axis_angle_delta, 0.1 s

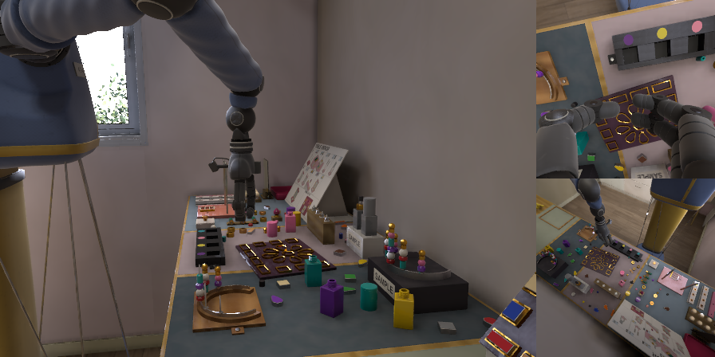R 577 -342 122, 0 -1 -100, 32 95 -1, 16, tips 0 -20 158, 15 19 160, -15 19 160. Camera 384 -1392 393, 24 96 -15, 97 -24 -1

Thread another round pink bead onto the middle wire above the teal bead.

position: 1.7 3.1 -0.1; rotation: 0.01 0.01 1.00 9.0; gripper: 1.7; thumb: 0.0 0.0 0.0; index: 0.0 0.1 0.0; middle: 0.0 0.0 0.0
